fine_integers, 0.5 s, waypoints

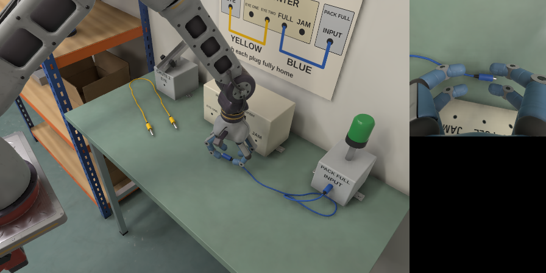R 812 -163 31, 0 0 -100, -42 91 0, 34, tips 19 -25 130, 18 25 131, -18 25 131, -18 -25 131. Camera 376 -625 693, 44 59 -68, 79 -61 -1
81158,-16327,3072,6760,-30651,-20,3391,1863,-2472,13016,1842,2519,13067,-1842,2465,13066,-1842,-2465,13084

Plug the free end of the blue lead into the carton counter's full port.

80842,-16670,2853,14786,-27687,-22,3418,1863,-2465,13017,1842,2529,13058,-1842,2471,13027,-1842,-2476,13076
